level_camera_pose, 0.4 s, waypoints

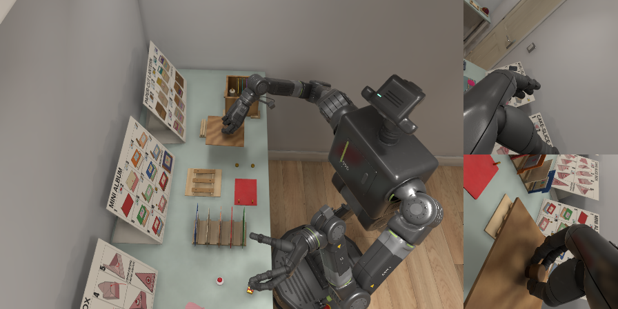R -5 1210 1074, -58 80 12, -21 -1 -98, 18, tips 15 29 124, 24 62 126, 6 62 125, -10 42 56, -22 42 51. L 67 897 375, -100 0 4, 4 5 100, 96, tips 15 12 123, 21 -106 124, 4 -106 125, -13 -107 122, -28 -104 102. Base. Camera 1393, 1 79 61, 100 -1 0
R499803518442580512479499402018t500500500i500500500m500500500r500500500l500500500 L517724344400500504504505600096t500500500i500500500m500500500r500500500l500500500 B500500500

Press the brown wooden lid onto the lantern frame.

R508803555442581512479500402004t502519494i498489496m500492497 L517724344400500503503505600096
